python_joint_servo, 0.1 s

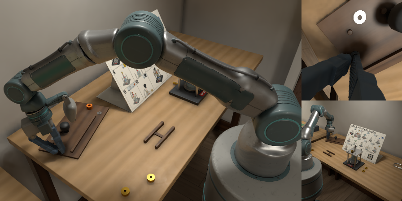R joints -35 56 66 3 72 -124, 551 377 23, -22 -9 -97, -36 -92 17, 4. Torso joints 125. Base. Camera -65 611 695, 52 -58 -62, -75 -66 0
arm.servo_j([-0.606, 0.969, 1.150, 0.055, 1.256, -2.168])
arm.gripper.move(0.004)
torso.move(0.125)
base.move(0.000, 0.000, 0.000)

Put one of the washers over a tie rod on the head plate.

arm.servo_j([-0.605, 0.984, 1.121, 0.055, 1.271, -2.168])
arm.gripper.move(0.008)
